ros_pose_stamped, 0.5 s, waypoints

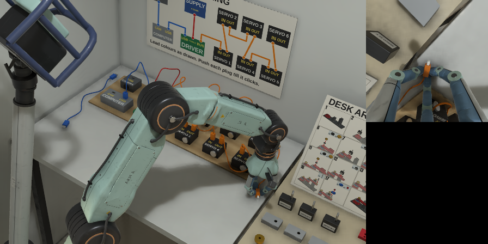R 431 -254 15, -1 0 -100, -23 97 0, 10, tips 0 -15 147, 9 7 145, -10 7 145. Base. Camera -607 -607 1152, 66 40 -64, 56 -83 5
pose: {position: {x: 0.4311, y: -0.2543, z: 0.0151}, orientation: {x: 0.114, y: -0.994, z: 0.000, w: 0.005}}
gripper: {position: 0.0098}
thumb: {thumb_x: 0.0000, thumb_y: -0.0147, thumb_z: 0.1467}
index: {index_x: 0.0092, index_y: 0.0073, index_z: 0.1455}
middle: {middle_x: -0.0104, middle_y: 0.0067, middle_z: 0.1452}
base: {forward: 0.0000, left: 0.0000, turn_left: 0.000}

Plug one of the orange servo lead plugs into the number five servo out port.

pose: {position: {x: 0.4311, y: -0.2543, z: 0.0170}, orientation: {x: 0.121, y: -0.993, z: 0.000, w: 0.005}}
gripper: {position: 0.0314}
thumb: {thumb_x: 0.0000, thumb_y: -0.0233, thumb_z: 0.1468}
index: {index_x: 0.0211, index_y: 0.0120, index_z: 0.1466}
middle: {middle_x: -0.0208, middle_y: 0.0120, middle_z: 0.1463}
base: {forward: -0.0002, left: 0.0003, turn_left: 0.000}
